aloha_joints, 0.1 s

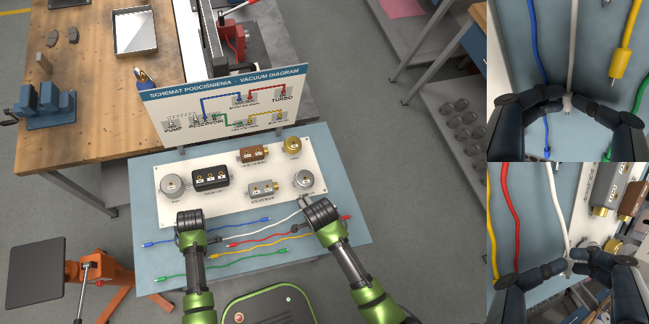R joints -9 -13 106 -11 -99 2, 448 -208 78, 59 -9 -80, 80 21 56, 3, tips 0 -9 126, 12 10 131, -12 12 131. L joints -8 4 78 -4 -111 2, 452 188 3, 20 6 -98, -97 13 -19, 9, tips 0 13 129, 12 -13 131, -12 -13 131. Torso joints 808. Base. Camera 255 85 1075, 39 -13 -91, -31 -95 0
[-0.137, 0.072, 1.365, -0.065, -1.945, 0.037, 0.07, 0.000, 0.013, 0.129, 0.012, -0.013, 0.131, -0.012, -0.013, 0.131, -0.162, -0.231, 1.859, -0.193, -1.719, 0.030, 0.02, 0.000, -0.009, 0.126, 0.012, 0.010, 0.131, -0.012, 0.012, 0.131, 0.808, 0.000, 0.000, 0.000]

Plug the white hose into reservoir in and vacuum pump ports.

[-0.138, 0.070, 1.365, -0.064, -1.941, 0.039, 0.05, 0.000, 0.014, 0.130, 0.012, -0.012, 0.131, -0.012, -0.012, 0.131, -0.162, -0.231, 1.859, -0.193, -1.720, 0.030, 0.00, 0.000, 0.004, 0.118, 0.012, -0.004, 0.122, -0.012, -0.002, 0.122, 0.808, 0.000, 0.000, 0.000]
